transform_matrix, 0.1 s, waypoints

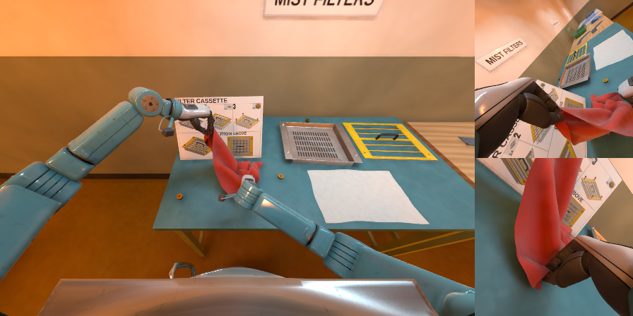R 433 -36 17, 1 0 -100, 98 -17 1, 1, tips 15 34 125, 22 51 126, 4 49 126. L 556 104 257, 15 -21 -97, -55 79 -26, 0, tips 14 -39 125, 19 -49 125, 5 -47 125. Base. Head 0 50. Camera 107 0 638, 64 0 -77, 0 -100 0
right matrix: 0.175 0.985 0.015 0.433 0.985 -0.175 0.000 -0.036 0.003 0.014 -1.000 0.017; gripper: 0.001; thumb: 0.015 0.034 0.125; index: 0.022 0.051 0.126; middle: 0.004 0.049 0.126
left matrix: -0.821 -0.550 0.152 0.556 -0.571 0.793 -0.213 0.104 -0.003 -0.262 -0.965 0.257; gripper: 0.000; thumb: 0.014 -0.039 0.125; index: 0.019 -0.049 0.125; middle: 0.005 -0.047 0.125
base: 0.000 0.000 0.000
head: 0.000 0.871

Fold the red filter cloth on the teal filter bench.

right matrix: 0.177 0.984 0.008 0.432 0.984 -0.177 -0.001 -0.038 0.000 0.009 -1.000 0.019; gripper: 0.000; thumb: 0.017 0.058 0.117; index: 0.020 0.039 0.120; middle: 0.005 0.041 0.122
left matrix: -0.830 -0.539 0.146 0.556 -0.558 0.802 -0.214 0.104 -0.002 -0.259 -0.966 0.257; thumb: 0.017 -0.058 0.117; index: 0.019 -0.036 0.119; middle: 0.004 -0.041 0.122
base: -0.001 0.001 -0.001
head: -0.002 0.872
